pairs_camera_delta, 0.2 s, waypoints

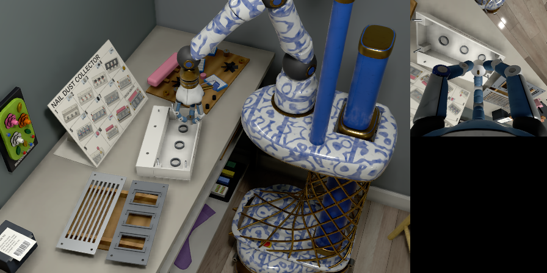R -49 -65 1848, 0 70 71, -20 70 -69, 22, tips 0 -19 146, 16 9 146, -17 9 146. Base. Camera 1462, -1 -71 -71

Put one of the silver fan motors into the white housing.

position x=-39 y=+71 z=+43 rotation rx=+0.0 ry=-2.1 rz=-1.4 grip=-15 thumb thumb_x=+0 thumb_y=+14 thumb_z=-6 index index_x=-15 index_y=-10 index_z=-8 middle middle_x=+15 middle_y=-11 middle_z=-8 | base forward=+0 left=+0 turn_left=+0.0
